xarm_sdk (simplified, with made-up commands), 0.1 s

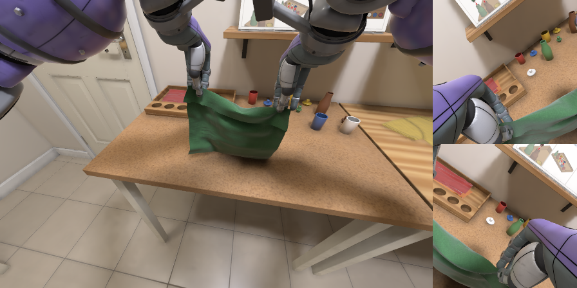R 521 -81 204, 0 0 -100, 100 -9 0, 0, tips 15 45 121, 21 56 125, 4 57 123, -12 54 121. L 540 94 220, 0 0 -100, -100 10 0, 0, tips 15 -42 122, 20 -57 125, 4 -57 124, -12 -53 122. Base. Head 8 42. Camera 214 12 359, 74 10 -67, 14 -99 0
right.set_servo_cartesian([521.1, -81.2, 203.5, -180.0, 0.0, 84.6])
right.set_gripper_position(0)
right.move_thumb(15.0, 44.6, 121.5)
right.move_index(21.2, 56.3, 124.7)
right.move_middle(4.4, 56.6, 123.4)
right.move_ring(-12.4, 54.1, 121.5)
left.set_servo_cartesian([539.9, 94.1, 219.5, -179.9, -0.1, -95.6])
left.set_gripper_position(0)
left.move_thumb(15.4, -42.5, 122.3)
left.move_index(20.5, -56.6, 124.6)
left.move_middle(4.2, -57.3, 124.1)
left.move_ring(-12.4, -53.5, 121.6)
base.move(0.0, 0.0, 0.0)
head.move(8.0, 42.0)

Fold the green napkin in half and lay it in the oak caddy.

right.set_servo_cartesian([521.2, -82.1, 229.5, -180.0, 0.0, 86.1])
right.move_thumb(16.2, 50.1, 119.9)
right.move_index(20.2, 51.1, 122.9)
right.move_middle(4.5, 57.3, 124.0)
right.move_ring(-12.4, 54.5, 121.4)
left.set_servo_cartesian([533.9, 93.3, 246.6, -179.9, -0.1, -94.1])
left.move_thumb(16.8, -50.5, 119.3)
left.move_index(20.2, -50.7, 122.6)
left.move_middle(4.2, -55.7, 123.5)
left.move_ring(-12.4, -53.9, 121.6)
base.move(0.1, 0.0, 0.0)
